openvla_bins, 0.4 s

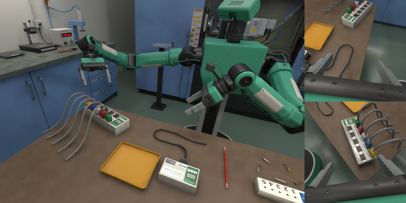R -268 -94 800, 30 95 -13, -79 17 -59, 110. L 147 17 646, -76 50 41, 23 -37 90, 110. Camera 460, 3 -87 -50

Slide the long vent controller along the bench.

98 146 125 141 111 107 255 83 140 142 142 138 136 255
